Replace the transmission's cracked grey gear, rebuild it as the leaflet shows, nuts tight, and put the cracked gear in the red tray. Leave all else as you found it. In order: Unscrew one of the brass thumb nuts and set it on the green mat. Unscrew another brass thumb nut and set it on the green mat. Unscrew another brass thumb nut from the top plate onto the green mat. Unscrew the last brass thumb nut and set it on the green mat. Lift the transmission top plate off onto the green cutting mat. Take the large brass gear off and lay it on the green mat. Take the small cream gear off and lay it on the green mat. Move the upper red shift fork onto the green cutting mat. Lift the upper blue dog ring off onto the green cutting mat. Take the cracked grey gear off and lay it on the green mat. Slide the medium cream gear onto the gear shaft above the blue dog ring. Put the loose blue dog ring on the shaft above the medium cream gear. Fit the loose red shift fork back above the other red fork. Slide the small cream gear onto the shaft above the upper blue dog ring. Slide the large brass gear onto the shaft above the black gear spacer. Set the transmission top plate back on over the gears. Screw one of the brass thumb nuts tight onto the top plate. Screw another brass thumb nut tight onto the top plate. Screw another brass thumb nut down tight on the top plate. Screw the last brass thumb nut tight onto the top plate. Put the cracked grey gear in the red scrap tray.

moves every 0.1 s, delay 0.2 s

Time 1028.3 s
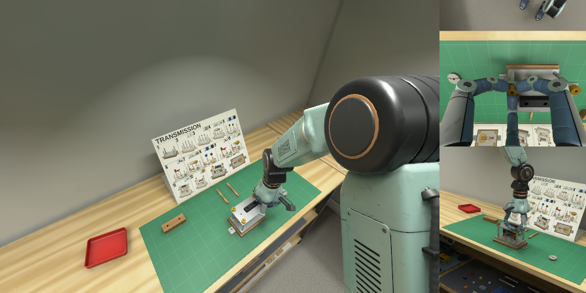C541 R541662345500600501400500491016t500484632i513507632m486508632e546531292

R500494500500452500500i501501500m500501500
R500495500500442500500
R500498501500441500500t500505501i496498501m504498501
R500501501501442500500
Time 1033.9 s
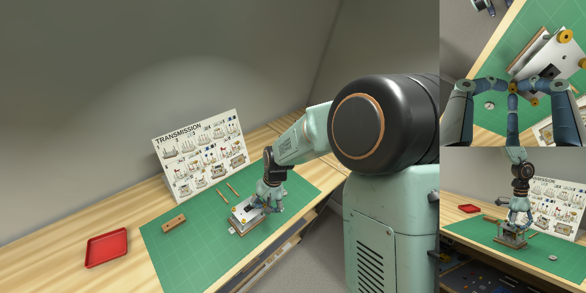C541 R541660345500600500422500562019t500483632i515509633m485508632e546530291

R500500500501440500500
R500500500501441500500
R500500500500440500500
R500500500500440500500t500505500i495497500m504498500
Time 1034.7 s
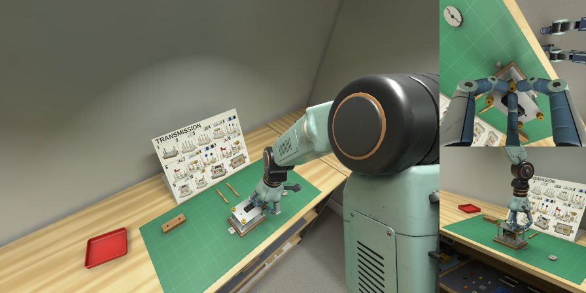C541 R541660345500600501447501415014t500485632i513507633m487508632e546530290

Rt500502498i496497496m503498497
Rt500504498i495498496m504498497
R500502500500505500500
R500502500500526500500
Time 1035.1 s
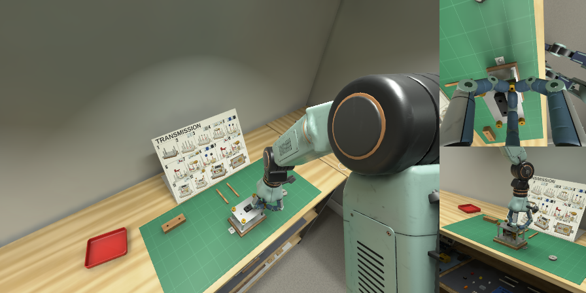C541 R541660345500600501487501401011t500485632i511506633m489506632e546530291

R500502500500548500500t500503499
R500502500500559500500
R500502500499560500500
R500502500499560500500
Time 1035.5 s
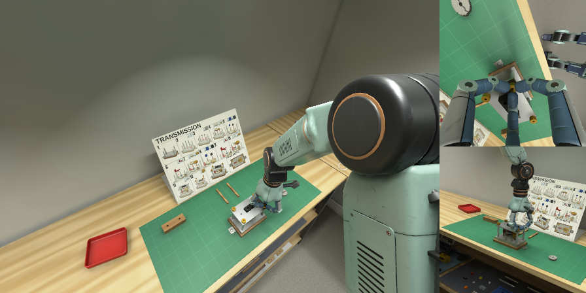C541 R541660346500600501453501412010t500486632i511506632m489507632e546530291

R500502500500561500500
R500502499500561500500
R500502499499561500500
R500502500499561500500
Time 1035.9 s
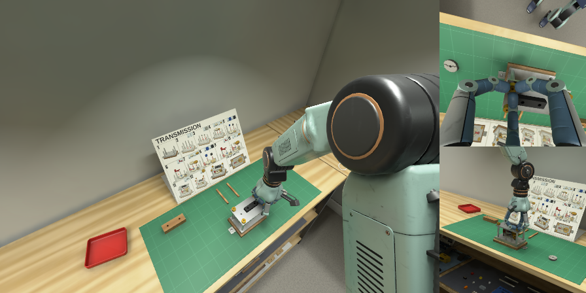C541 R541660346500600501402500482010t500486632i511506632m489507632e546530291

R500502500500560500500
R500502499500561501500
R501502499500560501500
R501502499499561500500
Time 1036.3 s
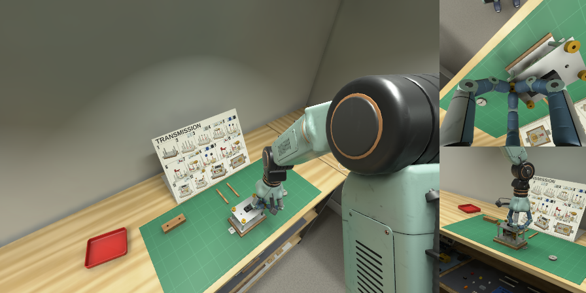C541 R541660346500600500425500566010t500486632i511506632m489507632e546530291

R500502499499561500500
R500502499500561500500i495497497m504496497
R500502499500562500500
R500502499500561500500
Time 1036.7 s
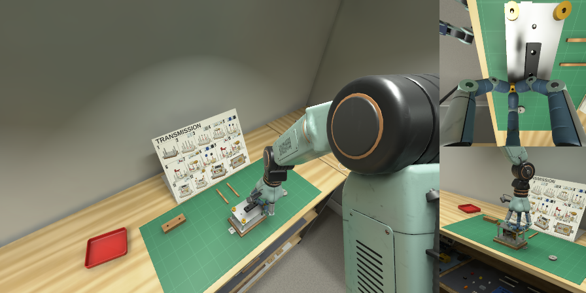C541 R541660346499600500503500600010t500487632i511506632m489508632e546530291

R500502499500561500500
R500502499500560501500
R500502498500561501500
R500502498499560500500
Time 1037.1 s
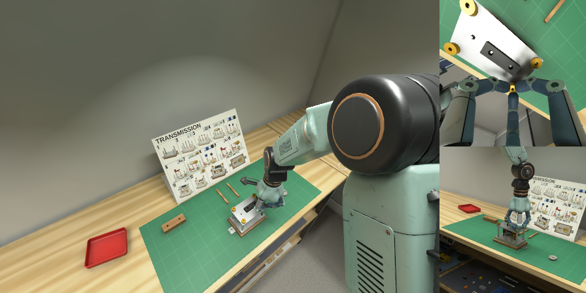C541 R541660346499600501580500560010t500487632i511506632m489507632e546530291

R500502499499561500500
R500502499499562500500i494498497m503495497
R499502499500562500500t500501500i495499498m502496498
R499502499500561500500i498499500m501499500
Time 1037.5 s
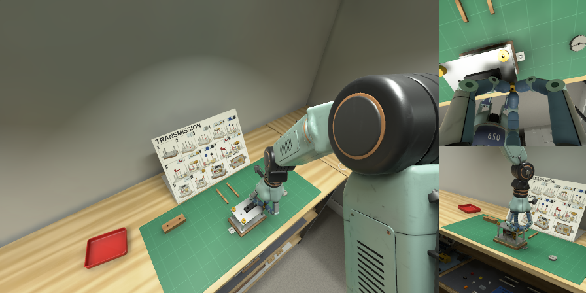C541 R541660346499600501597501475010t500487632i511506632m489507632e547530291

R499501499499552500500t500499500i501500500m499501500
R499500499499511500500t500497500i503502500m497502500
R500499499500466500500
R500499500501446500500
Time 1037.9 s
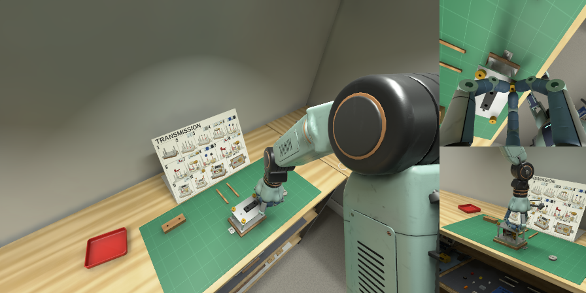C541 R541660346499600501544502410011t500486632i512505633m489507632e546530291

R500500500501442500500i502501500
R500500500500440499500i501501500m499500500
R500500500500441499500t500499501m499500501
R500500500500442500500
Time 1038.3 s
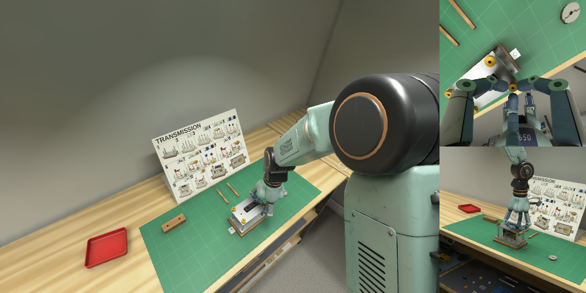C541 R541660345499600502591502457017t500483632i514508633m486509632e547529290

R500500500500442500500
R500500500500440500500
R500500500500440500500
R500500500500441500500
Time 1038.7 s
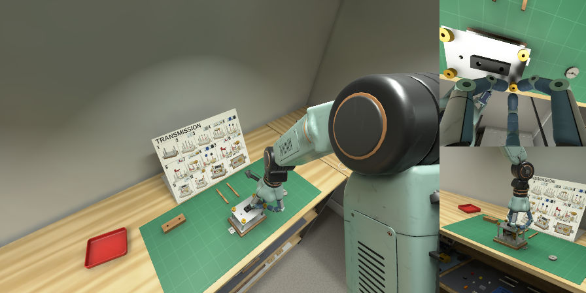C541 R541660345499600501590500543018t500483633i515508633m485509633e546530290

R500500500500441500500
R500500500500440500500
R500500500500440500500
R500500500500440500500
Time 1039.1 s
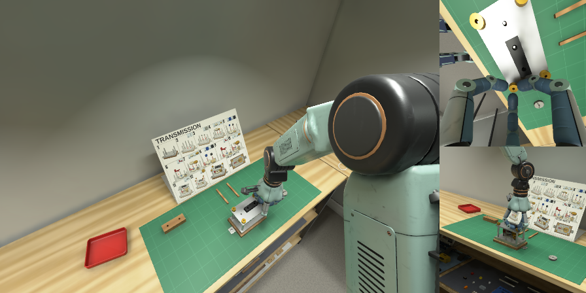C541 R541660345499600500522500598019t500483633i515508633m485509633e546530290

R500500500500441500500
R500500500500442500500
R500500500500441500500
R500500500500440500500
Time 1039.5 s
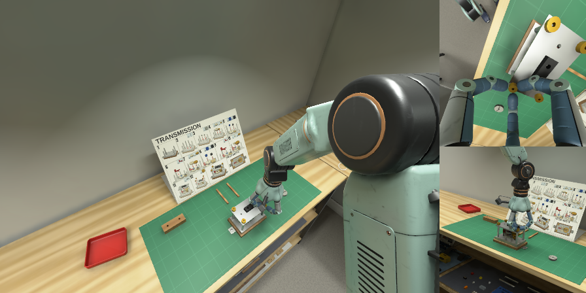C541 R541660345499600500437500578019t500483633i515508633m485509633e546530291

R500500500501439500500
R500500500501440500500
R500500500500442499500
R500500500500441499500
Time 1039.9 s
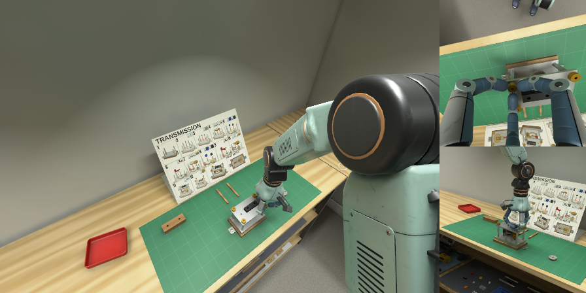C541 R541660345500600500400500499019t500483633i515508633m485509633e546530290

R500501500500440500500t500505500i496498500m504497500
R500501500500442500500
R500502500500444500500t500505500i496498500m505497500
R500502500500465500500t500499500i495497500m505497500
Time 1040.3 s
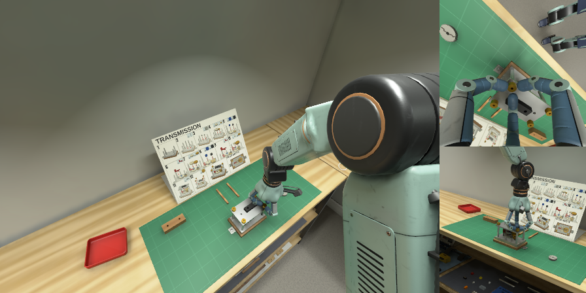C541 R541660345500600501438501422017t500484633i514508633m486508633e546530290

R500502499500488500500t500500499i499499499m501499499
Rt500503498i496498497m504498496
Rm505498496
R500501500500505500500i496498497
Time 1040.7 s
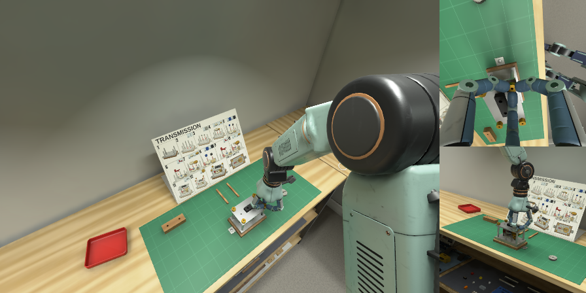C541 R541660345500600501486501401010t500486633i511506633m489506634e546530291

R499501500500525500500
R500501500500547500500
R500501500500558500500
R500501500500561500500
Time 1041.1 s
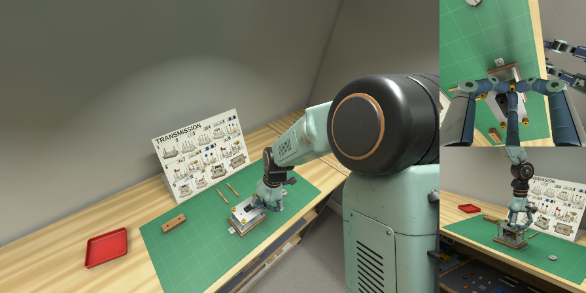C541 R541660345500600501471501404010t500486632i511506632m489507632e546530291

R500501500500561501500
R500501499500561501500
R500501499499561500500
R500501499499560500500
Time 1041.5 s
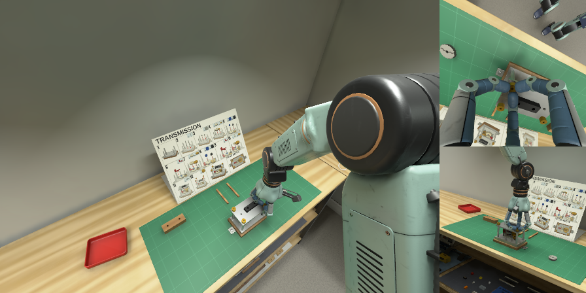C541 R541660346500600501408500460010t500486632i511506632m489507633e546530291

R500501499500561500500
R501501499500560500500
R501501499499560500500m504496497
R500501499499560501500
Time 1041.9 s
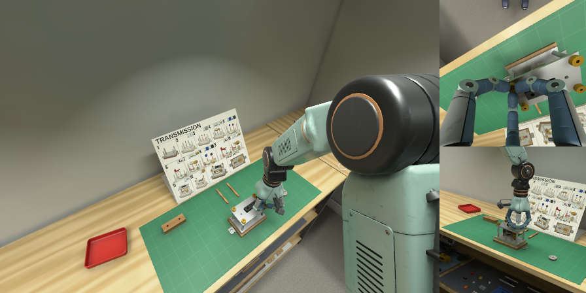C541 R541660345500600500412500547010t500487632i511506632m489507633e546530291

R500501499500561500500
R500501499500561500500
R500501499500560500500
R500501499500560500500m504495496
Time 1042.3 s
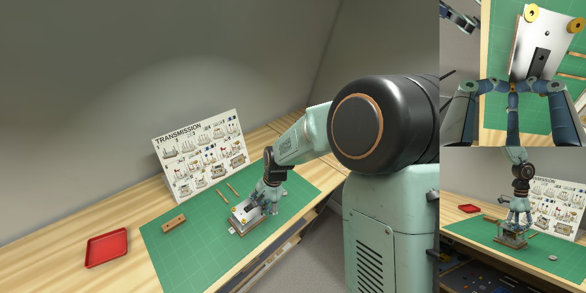C541 R541660346499600500482500598010t500487632i511506632m489507633e546530291

R500501499500561500500
R500501499500560501500
R500501499500561501500
R500501498499560500500
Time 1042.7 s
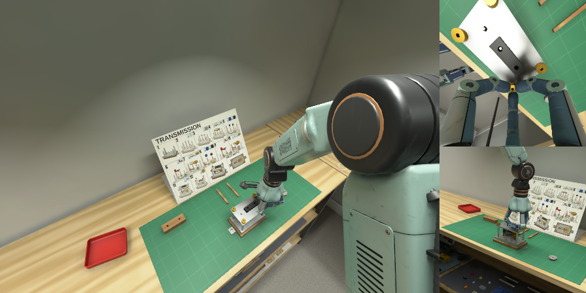C541 R541660346499600501557500582010t500487632i511506632m489507633e546530291

R500501498499560500500
R499502499500560500500
R499502499500560500500
R499501499499560500500t500502499i496499498m503496497
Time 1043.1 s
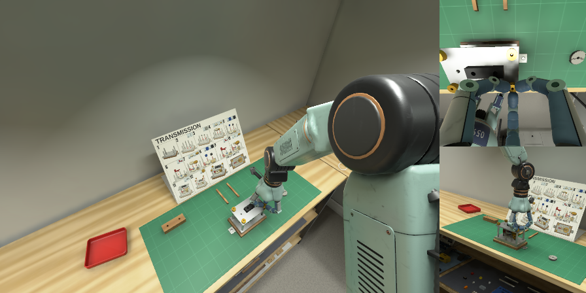C541 R541660345499600501600501496010t500487632i512506632m489507632e547530291

R499501499499561500500t500501500i499500500m501499500
R500501499500552500500t500499500i501501500m499501500
R500500499500510500500t500497500i503502500m497502500
R500499500500466500500t500496500
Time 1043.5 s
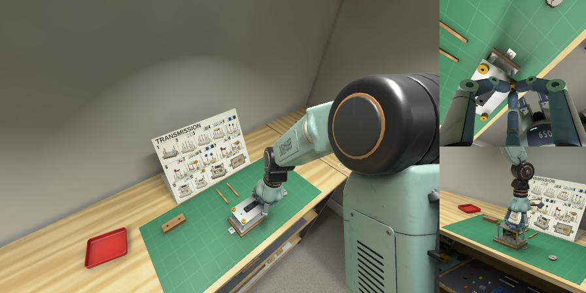C541 R541660345499600501559501419010t500487632i512506632m489507632e546530291

R500499500500445500500
R500499500500440500500m498501500
R500500500501441500500i501501500
R500500500501441500500
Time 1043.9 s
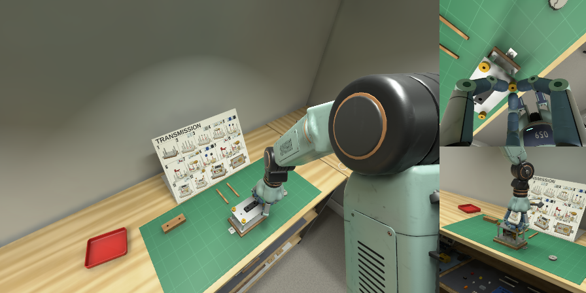C541 R541660345499600501579501438017t500483632i514508632m486509632e547530290

R500500500500440500500
R500500500500441500500
R500500500500441500500
R500500500500440500500
